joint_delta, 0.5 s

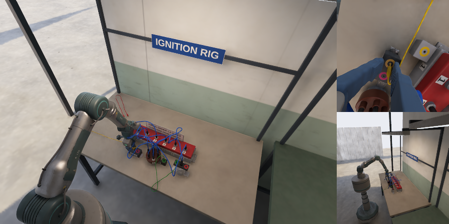R joints 14 57 100 -9 18 95, 576 -152 61, 6 -7 -100, 98 -18 7, 24. Torso joints 330. Base. Camera -141 -449 1179, 70 5 -71, 9 -100 2

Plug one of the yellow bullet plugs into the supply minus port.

R499502501500498501500 B500500500
